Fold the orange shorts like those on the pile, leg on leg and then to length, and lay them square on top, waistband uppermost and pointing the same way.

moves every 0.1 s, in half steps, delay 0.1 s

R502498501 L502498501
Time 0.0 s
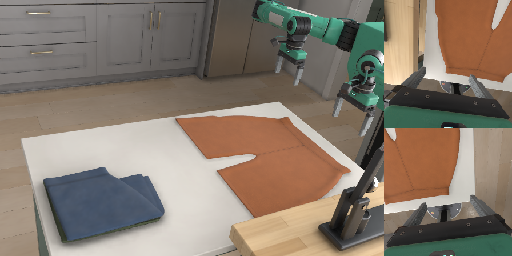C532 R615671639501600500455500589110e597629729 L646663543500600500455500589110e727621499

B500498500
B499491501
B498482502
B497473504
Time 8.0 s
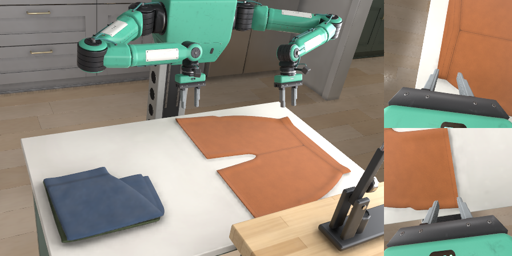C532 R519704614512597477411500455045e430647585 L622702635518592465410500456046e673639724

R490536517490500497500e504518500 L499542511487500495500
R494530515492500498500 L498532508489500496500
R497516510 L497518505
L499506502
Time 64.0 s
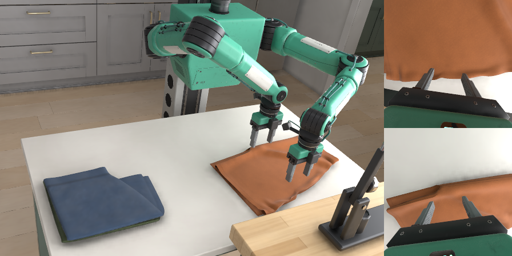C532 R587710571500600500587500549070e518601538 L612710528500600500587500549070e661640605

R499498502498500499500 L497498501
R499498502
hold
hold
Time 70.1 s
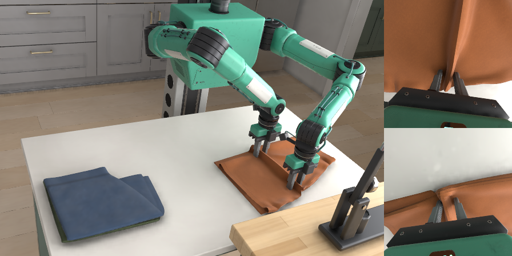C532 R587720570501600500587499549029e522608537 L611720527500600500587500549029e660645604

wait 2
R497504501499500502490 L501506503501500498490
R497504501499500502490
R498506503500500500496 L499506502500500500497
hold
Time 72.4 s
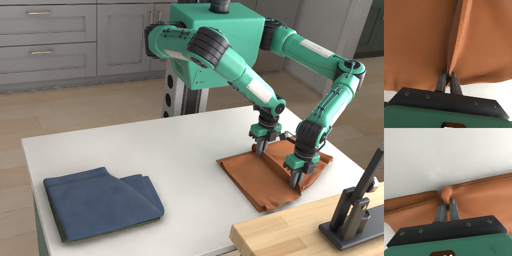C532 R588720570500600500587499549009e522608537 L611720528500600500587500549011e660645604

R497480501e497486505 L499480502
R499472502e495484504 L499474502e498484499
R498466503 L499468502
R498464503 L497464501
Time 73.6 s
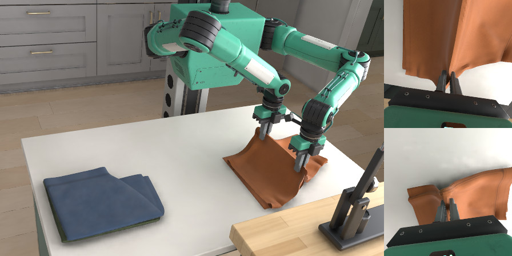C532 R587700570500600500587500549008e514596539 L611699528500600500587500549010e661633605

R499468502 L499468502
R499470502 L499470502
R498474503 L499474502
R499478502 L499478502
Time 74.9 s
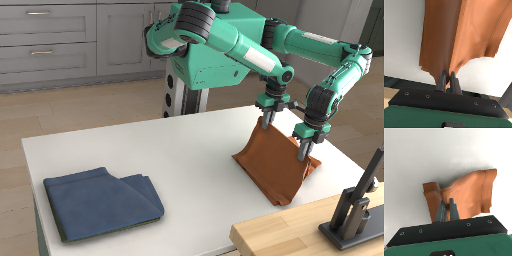C532 R587689570500600500587500549008e510591540 L611688528500600500587500549010e661628606

R499470502 L499472502e496484500
R498470503e493486508 L499470502
R499468502 L499468502
R499466502 L499464502
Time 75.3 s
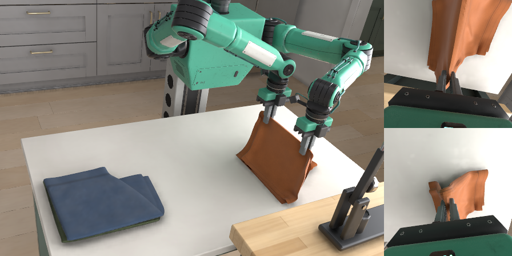C532 R587683570500600500587500549008e508588542 L611683528500600500587500549010e661625606

R499464502 L499466502
R498462503 L499464502
R498462503 L497460501
R497460501 L499458502
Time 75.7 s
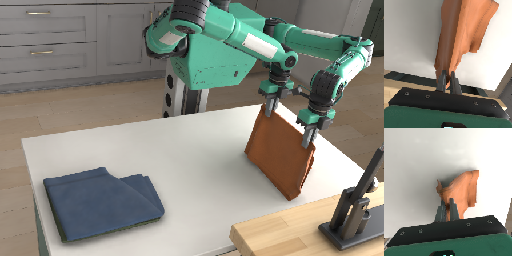C532 R587676570500600500587500549008e505585543 L611675528500600500587500549010e660621607

R498458503 L499458502
R498456503 L499456502e493478501
R496452502 L499452502e491476500
R495450501500498500500 L499450502500498500500e491478500
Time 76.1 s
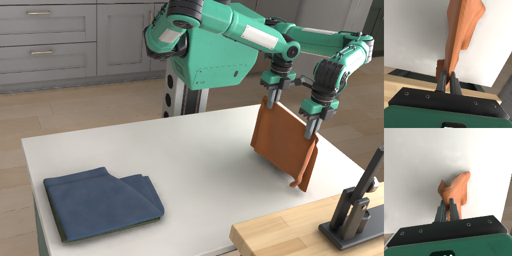C532 R587667570500600500587500549008e502582544 L612666528500600500587500549010e659617607

R495450501 L498448503e491478500
R496450502500498500500 L498450503500498500500e489478499
R496452502500496500500 L498452503
R492456502 L500456504500496500500
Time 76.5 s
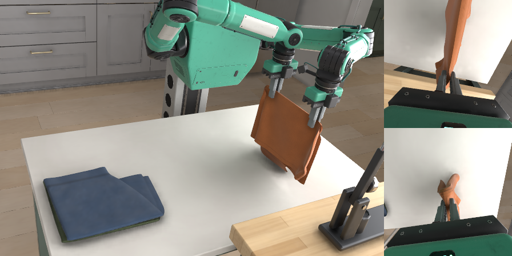C532 R587656570500600500586500550008e499579546 L611656528500600500586500550010e658612608

R488460500500494500500 L499460506498492499500
R484464500500490500500 L498464508498490499500
R473468499499482502500 L498468512500484500500
R464470495499476502500 L495472518500478500500
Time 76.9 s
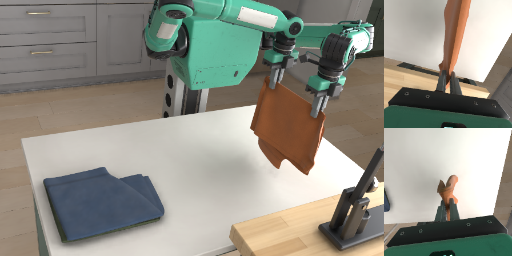C532 R584649570500600500583500556008e494577546 L611648529500600500583500556010e658608609

R452474491500472500500 L492474523500472500500
R446476490500468500500 L490474526500468500500e504480514
R444480489500466500500 L486480529500466500500e502478513
R444486489500466500500 L484484532500464500500
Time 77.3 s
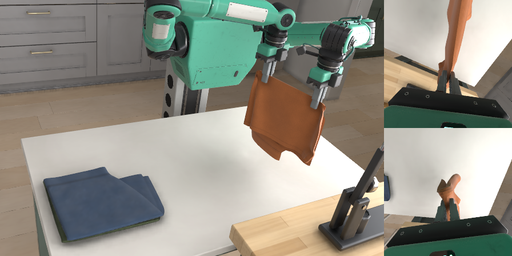C532 R574644567500600500569500572008e483580544 L610643534500600500569500572008e659604612

R444490489502466501500e446518490 L481488533500466500500
R443492486501468503500e445518492 L475490532500468500500
R441492487499468502500 L470494533500466500500
R439494486500466500500 L466494536500466500500
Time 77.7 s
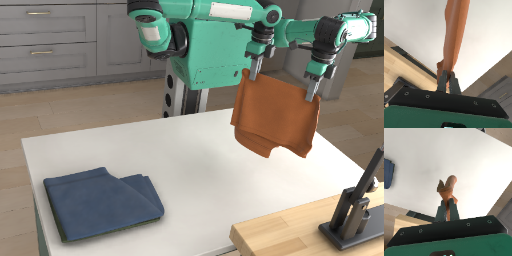C532 R561642564500600500547500588008e471584542 L604641541500600499547501588008e660601614

R437494485500466500500 L462494538500466500500
R438496483499468502500 L460494537500466500500
R442496485499466502500 L458496538502466501500e491480504
R445498487499466502500 L457498540502468501500
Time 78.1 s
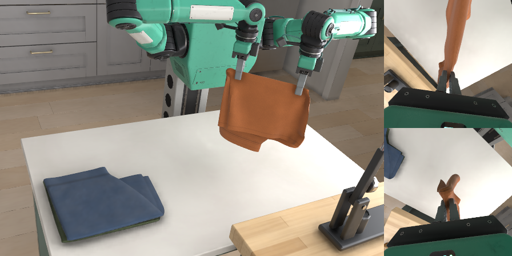C532 R548641560500600500523500597008e457591541 L596641548500600500523500597008e659598616

R448498486499468502500 L457498540501468498500
R450498487501468503500e451526505 L457498540500468500500
R452498487502470501500 L456498541500468500500
R456496489500470500500 L456498541500468500500
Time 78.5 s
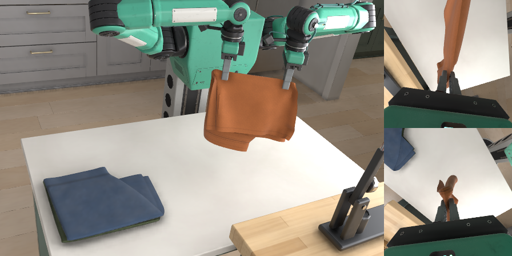C532 R538641557500600500502500600008e446597542 L587641555500600500503500600008e657593617

R458496490499470502500 L455498539500470500500e482476499
R462498490499472502500 L456498537502472501500e481474501
R467498490499474502500 L458498534500474500500
R471498490500476500500 L461498533500476500500
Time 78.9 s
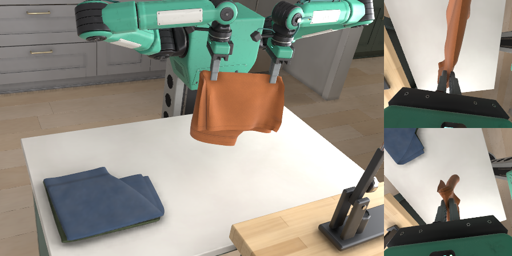C532 R530641554500600500481500598008e438602543 L578641563500600500481500598007e653588617

R473498491500476500500 L462498531500476500500
R476498493499478502500 L465498529500478500500
R479496493499480502500 L469498526500480500500
R481496494499480502500 L470498524499480502500
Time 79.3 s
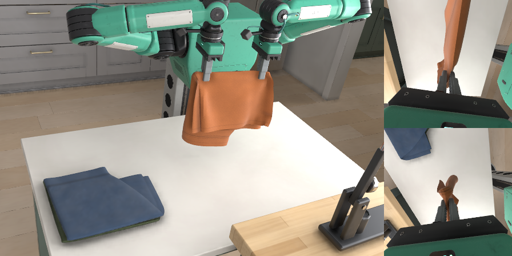C532 R524641551500600500465500594007e433606544 L570641569501600500465501594007e648584616

R482498495500482500500 L471498523502482501500e481482501
R486498497500484500500 L472498521502484501500
R486496497500484500500 L473496519500484500500
R489496496499484502500 L477498519500484500500
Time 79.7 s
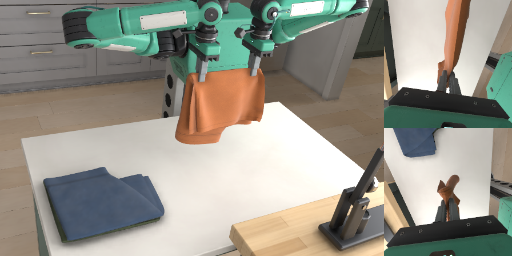C532 R520641550500600500453500588007e430609545 L563641572500600500453500588007e644580617

R490498497499486502500 L478498518500486500500
R492498498500488500500 L479498516500488500500
R492498498500490500500 L483498513500490500500
R494496499500490500500 L486498513500490500500
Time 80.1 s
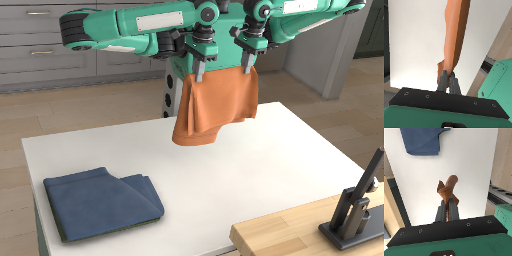C532 R518641548500600500444500583007e429610545 L558641575500600500444500583007e641578616

R497496501 L492498509
hold
hold
hold
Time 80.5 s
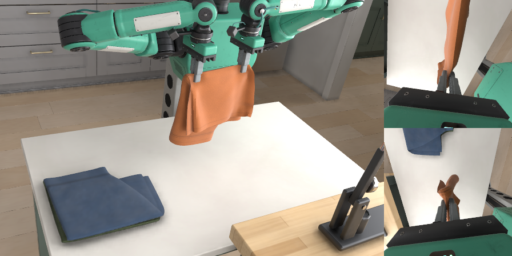C532 R517641548500600500442500581007e428611546 L557641576500600500442500581007e640577616

R500498504
L501496505
hold
hold
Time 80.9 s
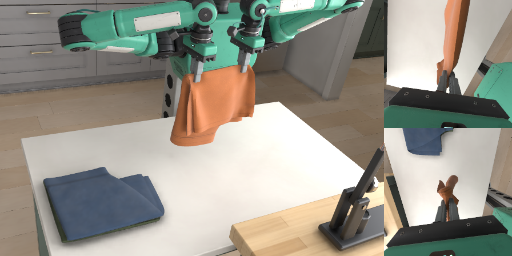C532 R517641548500600500442500581007e428611546 L557641576500600500442500581007e640577616

L502498504
hold
hold
hold
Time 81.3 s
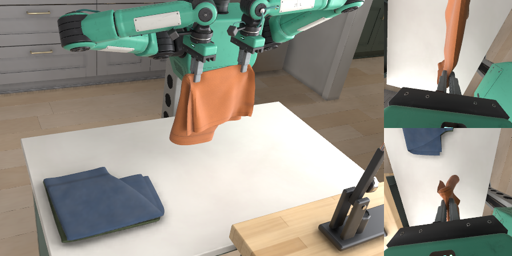C532 R517641548500600500442500581007e428611546 L557641576500600500442500581007e640577616

hold
hold
hold
hold
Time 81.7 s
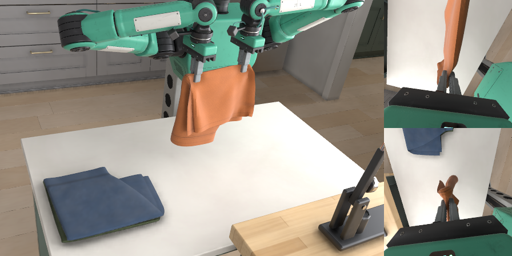C532 R517641548500600500442500581007e428611546 L557641576500600500442500581007e640577616

hold
hold
hold
hold
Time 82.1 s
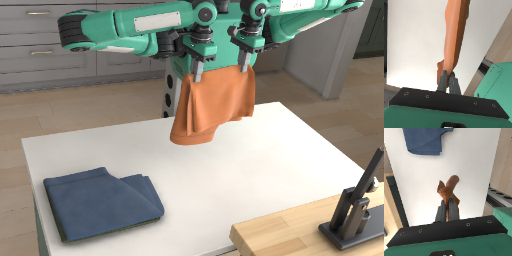C532 R517641548500600500442500581007e428611546 L557641576500600500442500581007e640577616

hold
hold
hold
hold
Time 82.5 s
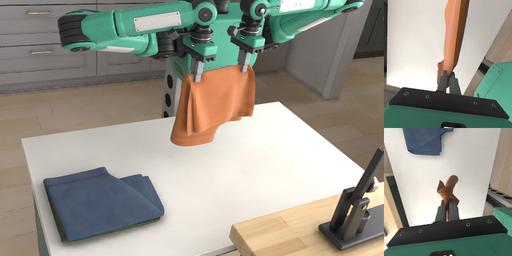C532 R517641548500600500442500581007e428611546 L557641576500600500442500581007e640577616

hold
hold
hold
hold
hold
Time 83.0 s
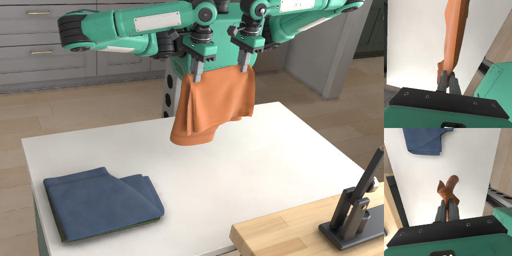C532 R517641548500600500442500581007e428611546 L557641576500600500442500581007e640577616

hold
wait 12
B500498500
B501492498
B502482495
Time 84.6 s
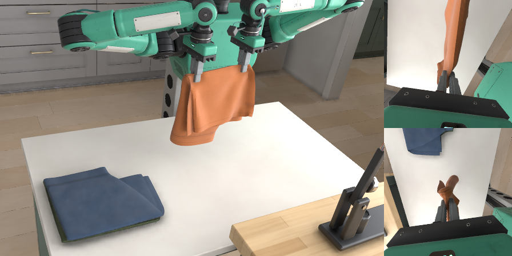C532 R517641548500600500442500581007e427611545 L557641576500600500442500581007e639577615

B502472492
B502462490
B503452488
B504445486
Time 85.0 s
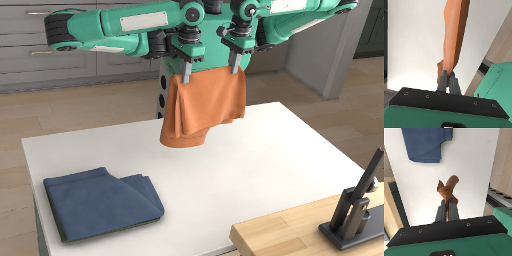C532 R503641541500600500444500583007e410611540 L543641569500600500444500583007e624577605

B504439484
B504436483
B504432482
B505431481
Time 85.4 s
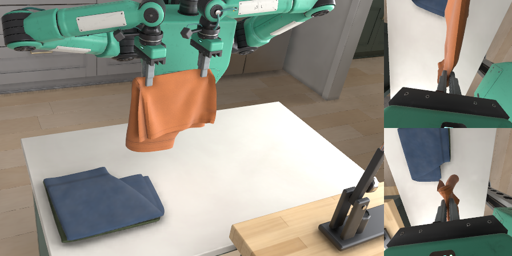C532 R474641529500600500448500585007e380611533 L516641555500600500448500585007e597577586

B505434482
B504437483
B503441484
B503447486
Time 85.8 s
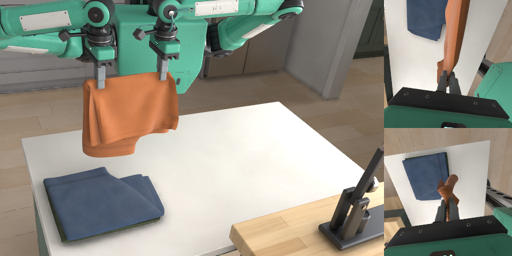C532 R442642518500600500452500588007e350611527 L485641542501600500452500588007e570577569

B503454488
B503463490
B502473493
R505496503 B501485496
